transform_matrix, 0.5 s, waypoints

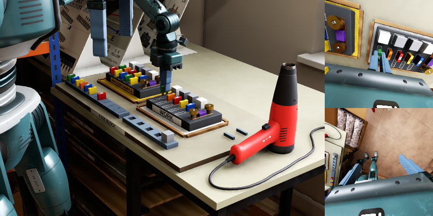R 405 -299 1249, 0 0 -100, 0 -100 0, 110. L 288 473 867, -2 0 -100, 78 -63 -1, 8. Base. Camera 700 -1093 1491, -24 89 -40, 96 26 1
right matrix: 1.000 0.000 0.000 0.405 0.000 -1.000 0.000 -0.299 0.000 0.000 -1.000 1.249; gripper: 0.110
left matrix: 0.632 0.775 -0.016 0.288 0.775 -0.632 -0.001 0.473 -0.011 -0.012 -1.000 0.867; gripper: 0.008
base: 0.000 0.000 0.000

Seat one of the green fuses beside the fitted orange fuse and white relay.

right matrix: 1.000 0.000 0.000 0.404 0.000 -1.000 0.000 -0.299 0.000 0.000 -1.000 1.249
left matrix: 0.634 0.774 -0.014 0.288 0.774 -0.634 -0.001 0.473 -0.009 -0.010 -1.000 0.861; gripper: 0.000
